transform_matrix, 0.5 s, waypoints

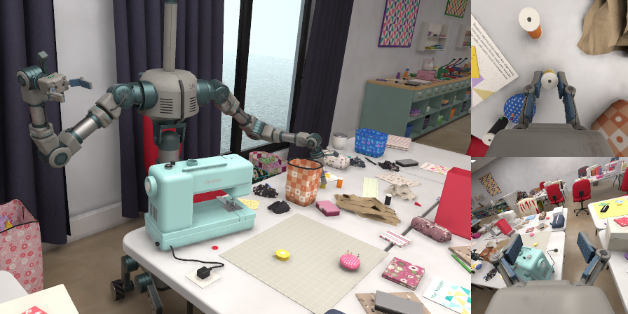R 356 -475 551, 89 45 -7, 42 -87 -26, 96. L 350 713 47, 24 27 -93, 75 -66 0, 28. Base. Camera 1610 -759 793, -77 55 -33, 56 83 7
right matrix: 0.181 0.420 0.889 0.356 -0.204 -0.868 0.452 -0.475 0.962 -0.264 -0.071 0.551; gripper: 0.096
left matrix: 0.612 0.753 0.241 0.350 0.702 -0.658 0.273 0.713 0.364 0.002 -0.931 0.047; gripper: 0.028
base: 0.000 0.000 0.000

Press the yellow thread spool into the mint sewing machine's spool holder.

right matrix: 0.181 0.421 0.889 0.357 -0.205 -0.868 0.453 -0.475 0.962 -0.265 -0.071 0.551
left matrix: 0.615 0.749 0.246 0.351 0.697 -0.663 0.275 0.710 0.369 0.002 -0.930 0.072; gripper: 0.000
